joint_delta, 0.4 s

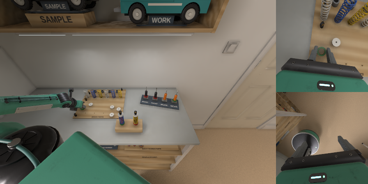R joints 12 77 -16 125 -103 93 -142, 413 -427 145, 0 0 -100, 0 -100 0, 110. L joints 80 108 -117 107 53 -31 -129, 359 696 33, 44 23 -87, 47 -88 1, 31. Torso joints 663. Base. Head 31 41. Camera 125 44 661, 64 38 -66, 51 -86 0

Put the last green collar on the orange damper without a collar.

R501499500499500501500500 L521471540566471397563469 B500500500 E499500
